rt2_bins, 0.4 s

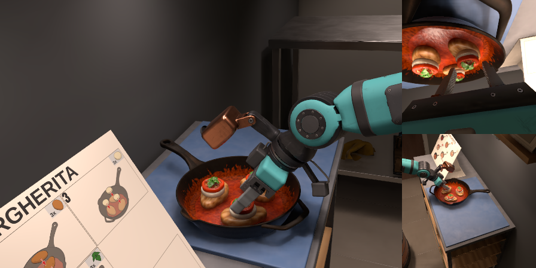R 695 166 74, 56 24 -79, -40 92 0, 58. Camera 294 636 518, 66 -61 -44, -71 -70 -8

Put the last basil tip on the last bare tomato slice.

0 112 125 159 128 128 119 13
